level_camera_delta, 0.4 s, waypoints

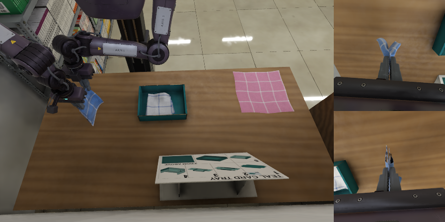R -381 659 377, 0 100 4, -100 0 5, 3. L -374 660 473, 0 99 -17, 100 0 -5, 3. Base. Camera 871, -2 88 47, 100 2 0

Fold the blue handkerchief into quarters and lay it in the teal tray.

R498501499500500500499 L498500500500500500497 B453605519
